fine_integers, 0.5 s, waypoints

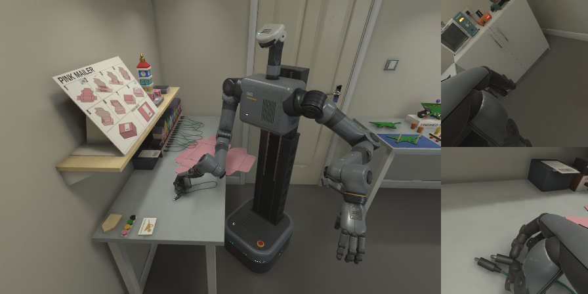R 545 -148 8, 46 6 -88, 3 -100 -6, 0, tips 17 32 108, 24 53 109, 6 44 69, -13 41 62. L 386 525 119, 0 0 -100, -88 -47 0, 96, tips 17 13 122, 29 -106 123, 6 -107 125, -18 -107 121. Base. Camera 982 552 743, -62 -60 -51, -69 72 0
54463,-14796,774,-29893,-205,-7355,14,1669,3196,10774,2449,5326,10896,560,4395,6949,-1323,4053,6198,38620,52483,11886,-26896,16228,59,9600,1687,1264,12196,2906,-10598,12349,560,-10690,12459,-1799,-10702,12099,0,0,0

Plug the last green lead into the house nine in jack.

54469,-14754,1708,-29897,-220,-7371,0,1762,3662,10595,2455,4913,10669,560,4396,6561,-1325,4153,5911,38602,52496,11885,-26893,16227,57,9600,1685,1263,12196,2906,-10598,12349,560,-10690,12459,-1799,-10703,12099,-2,0,3
